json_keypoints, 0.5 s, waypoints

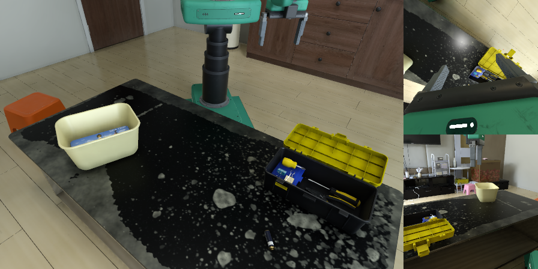R 595 88 379, 0 0 -100, 0 100 0, 110. Camera 1364 -266 635, -77 11 -63, 13 99 1
{"arm": {"points": [595.0, 88.5, 498.7, 595.0, 23.5, 378.7, 594.9, 153.5, 378.7]}}

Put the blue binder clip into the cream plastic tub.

{"arm": {"points": [611.5, 88.4, 488.8, 613.3, 29.3, 369.4, 622.5, 144.7, 368.5]}}
